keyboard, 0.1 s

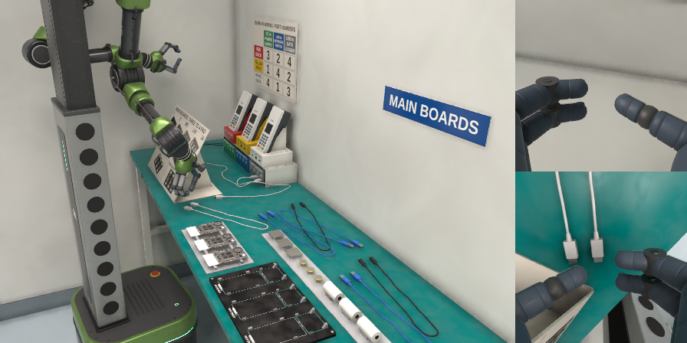R -247 690 1488, 0 100 0, -47 0 -88, 23, tips 0 -21 130, 12 20 131, -12 19 131. L -342 294 2093, 82 -19 54, 16 98 11, 23, tips 0 20 130, 12 -20 130, -12 -19 130. Base. Camera 1557, 0 38 93, 100 0 0

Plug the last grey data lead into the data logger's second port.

R> f14 w1 L> x1
